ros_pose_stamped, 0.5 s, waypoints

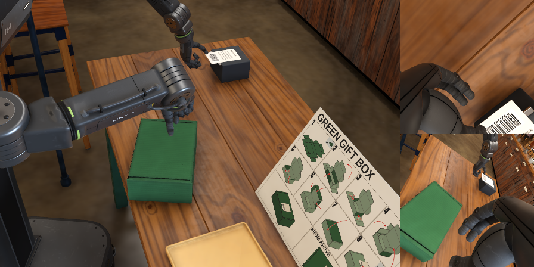R 503 -188 1103, 0 0 -100, -1 100 0, 27, tips 12 20 104, 20 59 105, 5 59 105, -8 34 56, -18 33 50. L 530 485 869, 77 33 -55, 50 22 84, 35, tips 13 -15 104, 20 -64 105, 5 -63 106, -8 -34 55, -18 -33 50. Base. Camera 604 -988 1759, -4 76 -64, 100 7 3
right_pose: {position: {x: 0.5032, y: -0.1883, z: 1.1035}, orientation: {x: -0.003, y: 1.000, z: 0.000, w: 0.001}}
right_gripper: {position: 0.0267}
right_thumb: {thumb_x: 0.0123, thumb_y: 0.0196, thumb_z: 0.1043}
right_index: {index_x: 0.0203, index_y: 0.0587, index_z: 0.1055}
right_middle: {middle_x: 0.0051, middle_y: 0.0590, middle_z: 0.1053}
right_ring: {ring_x: -0.0083, ring_y: 0.0336, ring_z: 0.0555}
right_little: {little_x: -0.0180, little_y: 0.0330, little_z: 0.0502}
left_pose: {position: {x: 0.5300, y: 0.4848, z: 0.8686}, orientation: {x: 0.483, y: 0.735, z: 0.398, w: 0.261}}
left_gripper: {position: 0.0354}
left_thumb: {thumb_x: 0.0127, thumb_y: -0.0155, thumb_z: 0.1041}
left_index: {index_x: 0.0197, index_y: -0.0635, index_z: 0.1051}
left_middle: {middle_x: 0.0055, middle_y: -0.0633, middle_z: 0.1057}
left_ring: {ring_x: -0.0084, ring_y: -0.0337, ring_z: 0.0553}
left_little: {little_x: -0.0182, little_y: -0.0328, little_z: 0.0504}
base: {forward: 0.0000, left: 0.0000, turn_left: 0.000}

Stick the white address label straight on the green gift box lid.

right_pose: {position: {x: 0.5033, y: -0.1887, z: 1.1027}, orientation: {x: -0.003, y: 1.000, z: 0.000, w: 0.000}}
right_thumb: {thumb_x: 0.0123, thumb_y: 0.0200, thumb_z: 0.1050}
right_index: {index_x: 0.0203, index_y: 0.0586, index_z: 0.1055}
right_middle: {middle_x: 0.0051, middle_y: 0.0589, middle_z: 0.1055}
right_little: {little_x: -0.0172, little_y: 0.0330, little_z: 0.0493}
left_pose: {position: {x: 0.5592, y: 0.5039, z: 0.8574}, orientation: {x: 0.480, y: 0.739, z: 0.396, w: 0.258}}
left_gripper: {position: 0.0348}
left_thumb: {thumb_x: 0.0128, thumb_y: -0.0154, thumb_z: 0.1041}
left_index: {index_x: 0.0204, index_y: -0.0635, index_z: 0.1051}
left_ring: {ring_x: -0.0081, ring_y: -0.0335, ring_z: 0.0564}
left_little: {little_x: -0.0180, little_y: -0.0323, little_z: 0.0502}
base: {forward: 0.0000, left: -0.0002, turn_left: -0.001}
